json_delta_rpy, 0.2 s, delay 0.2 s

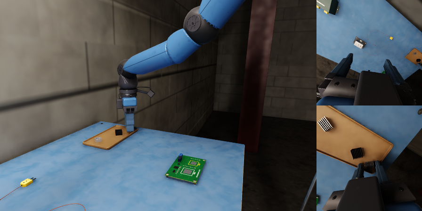R 506 -519 23, 0 0 -100, 30 -95 0, 37. L 638 -2 308, 0 0 -100, 0 -100 0, 94. Base. Camera 360 241 294, 4 -97 -23, -100 -4 1

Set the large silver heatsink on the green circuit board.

{"right": {"position": {"x": -0.1, "y": 0.4, "z": 0.2}, "rotation": {"roll": -0.2, "pitch": -0.1, "yaw": 0.0}, "grip": 0.21}}
